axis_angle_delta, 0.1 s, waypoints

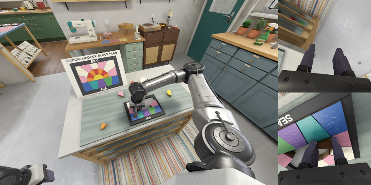R 380 -356 796, 0 0 -100, 80 60 0, 32. L 520 132 821, 0 1 -100, 35 94 1, 42. Base. Head -60 47. Camera 199 -69 1327, 34 -59 -74, -87 -50 0

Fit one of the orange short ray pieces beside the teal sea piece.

right position: 0.1 0.5 -0.4; rotation: 0.40 -0.11 0.91 0.6; gripper: 2.5
left position: -0.1 -0.1 -0.1; rotation: -0.76 0.57 -0.31 0.2
base: 0.0 0.0 0.0
head: 0.2 0.0
